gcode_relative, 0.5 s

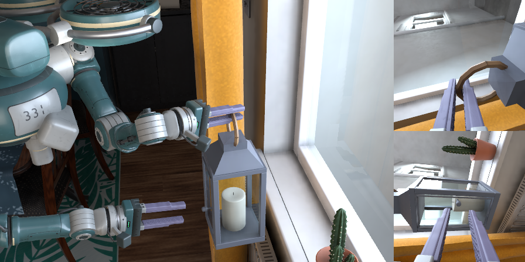R 406 143 216, 51 84 -19, -10 -16 -98, 32. L 468 302 437, 28 94 -17, -13 -14 -98, 10. Camera 1006 -469 945, -56 65 -51, 77 63 -5

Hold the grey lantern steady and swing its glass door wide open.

T1 G91 G1 X10.5 Y18.4 Z-4.3 A0.4 B-0.1 C-0.5 S29.0
T2 G91 G1 X0.0 Y0.0 Z0.0 A0.0 B0.0 C0.0 S0.0
